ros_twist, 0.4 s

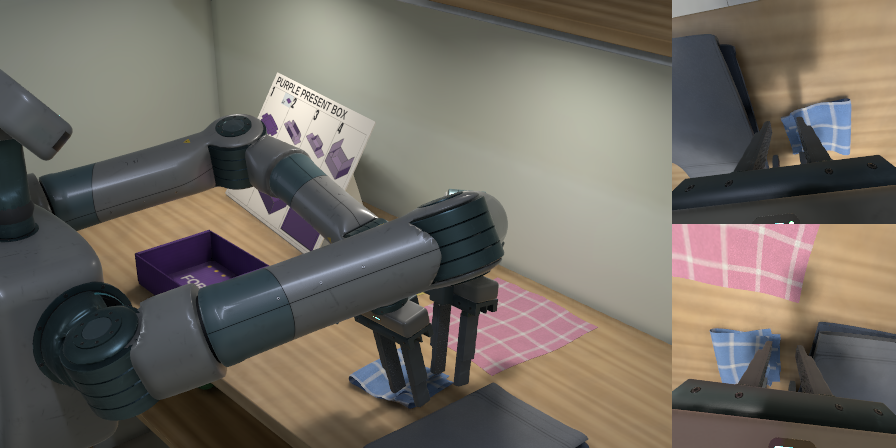R 633 -224 834, -16 -5 -99, 0 -100 5, 43. L 549 -223 834, 21 -5 -98, 0 100 -5, 46. Base. Camera -381 -1306 1754, 54 73 -41, 79 -61 -3

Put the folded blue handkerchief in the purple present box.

right_twist: {linear: {x: -0.001, y: 0.012, z: 0.062}, angular: {x: 0.00, y: 0.00, z: 0.00}}
right_gripper: {position: 0.043}
left_twist: {linear: {x: 0.000, y: 0.012, z: 0.062}, angular: {x: 0.00, y: 0.00, z: 0.00}}
left_gripper: {position: 0.046}
cmd_vel: {linear: {x: 0.000, y: 0.000}, angular: {z: 0.000}}
